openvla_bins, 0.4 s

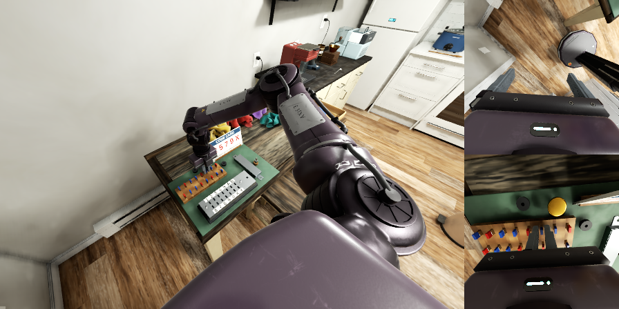R -120 72 760, 0 67 74, 76 -49 44, 12. L -481 162 247, 0 67 74, 99 8 -7, 110. Base. Head -42 48. Camera 660, 0 -67 -74

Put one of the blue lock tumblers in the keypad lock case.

128 126 125 128 128 128 0 128 128 128 128 128 128 255 128 128 128 128 128
